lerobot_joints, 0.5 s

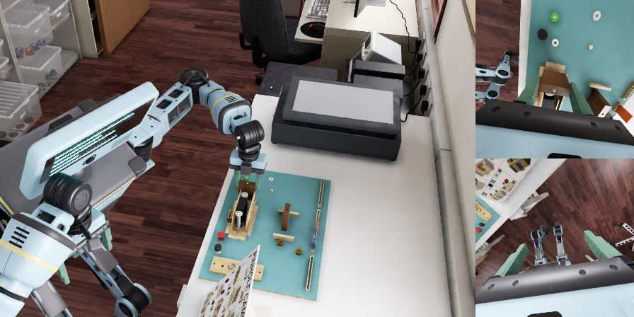R joints 140 31 -58 119 -55 115 -80, 340 -133 333, 0 0 -100, 0 -100 0, 110. L joints 109 105 -75 126 -86 88 -43, 323 495 101, 0 0 -100, 90 43 0, 55. Torso joints 300. Base. Camera 1047 -508 1257, -46 61 -65, 79 62 1
{"right_j1.pos": 140.4, "right_j2.pos": 31.4, "right_j3.pos": -58.5, "right_j4.pos": 119.1, "right_j5.pos": -55.1, "right_j6.pos": 115.5, "right_j7.pos": -80.0, "right_grip.pos": 100, "left_j1.pos": 108.8, "left_j2.pos": 105.2, "left_j3.pos": -74.8, "left_j4.pos": 126.4, "left_j5.pos": -86.5, "left_j6.pos": 88.1, "left_j7.pos": -43.0, "left_grip.pos": 50, "t1.pos": 299.9, "forward.pos": 0.0, "left.pos": 0.0, "turn_left.pos": 0.0}

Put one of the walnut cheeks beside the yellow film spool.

{"right_j1.pos": 140.4, "right_j2.pos": 31.4, "right_j3.pos": -58.5, "right_j4.pos": 119.1, "right_j5.pos": -55.1, "right_j6.pos": 115.5, "right_j7.pos": -80.0, "right_grip.pos": 100, "left_j1.pos": 107.4, "left_j2.pos": 105.2, "left_j3.pos": -76.3, "left_j4.pos": 126.5, "left_j5.pos": -87.9, "left_j6.pos": 85.7, "left_j7.pos": -43.0, "left_grip.pos": 41, "t1.pos": 300.0, "forward.pos": 0.0, "left.pos": 0.0, "turn_left.pos": 0.0}
